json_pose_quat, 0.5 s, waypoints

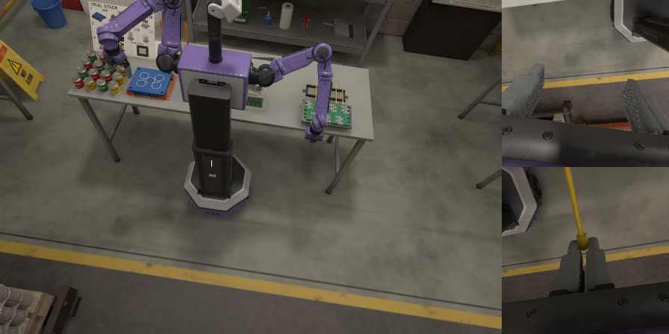R -57 -558 49, 0 0 -100, 0 -100 0, 10. L -7 472 356, 0 0 -100, -29 -96 0, 94. Base. Camera -1134 -247 1525, 51 0 -86, 13 -99 7
{"right": {"position": [-0.057, -0.558, 0.049], "rotation": [0.001, 1.000, -0.002, -0.001], "gripper": 0.010}, "left": {"position": [-0.007, 0.472, 0.356], "rotation": [0.000, -0.989, 0.149, 0.000], "gripper": 0.094}, "base": [0.000, 0.000, 0.000]}

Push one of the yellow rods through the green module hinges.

{"right": {"position": [-0.045, -0.559, 0.048], "rotation": [0.001, 1.000, -0.002, 0.000], "gripper": 0.000}, "left": {"rotation": [-0.002, -0.989, 0.150, 0.001]}}
